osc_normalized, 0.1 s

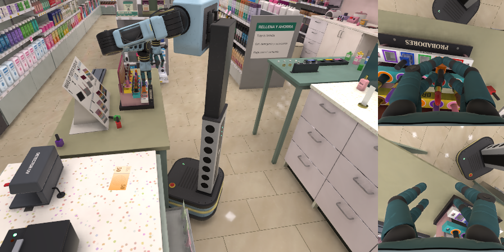R 401 -245 1034, 1 0 -100, -86 51 -1, 52, tips 18 -34 131, 19 34 131, -19 34 131, -19 -34 131. L 329 39 1030, -1 1 -100, -60 80 1, 0, tips 18 9 130, 19 -4 130, -19 -13 131, -19 13 131. Base. Camera -334 1146 1610, 26 -77 -58, -94 -34 3

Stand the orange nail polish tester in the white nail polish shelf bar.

[0.000, 0.000, 0.000, 0.000, 0.000, 0.000, 0.06, 0.000, 0.000, 0.000, 0.000, 0.000, 0.000, 0.000, 0.000, 0.000, 0.000, 0.000, 0.000, -0.002, 0.002, -0.036, 0.000, 0.000, 0.000, 1.00, 0.000, 0.000, 0.000, 0.000, 0.000, 0.000, 0.000, 0.000, 0.000, 0.000, 0.000, 0.000, 0.000, 0.000, 0.000]
